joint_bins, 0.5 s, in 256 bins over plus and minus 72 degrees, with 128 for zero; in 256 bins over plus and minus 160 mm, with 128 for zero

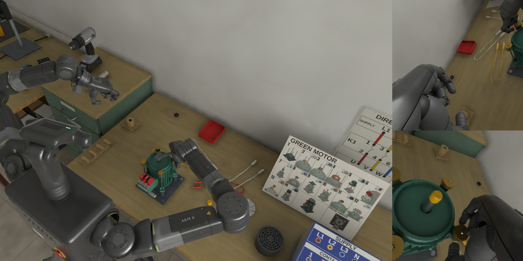R joints 106 45 -105 113 84 -46 20, 460 -85 171, 0 0 -100, 62 79 -1, 20, tips 17 23 107, 17 71 107, 6 44 74, -10 40 66, -22 39 59. L joints 140 68 -109 115 107 -68 13, 420 246 352, 1 0 -100, -82 58 -1, 20, tips 17 -22 106, 17 -72 108, 6 -43 74, -10 -40 66, -22 -39 60. Torso joints 266. Base. Camera -146 -537 1225, 57 34 -75, 56 -83 5

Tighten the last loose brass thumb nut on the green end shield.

126 128 130 125 138 128 110 48 128 128 128 128 127 128 128 128 128 128 128 128 128 128 128 128 128 128 128 128 128 128 54 128 128 128 128 128 128 128 128 128 128 128 128 128 128 128 128 128 128 128
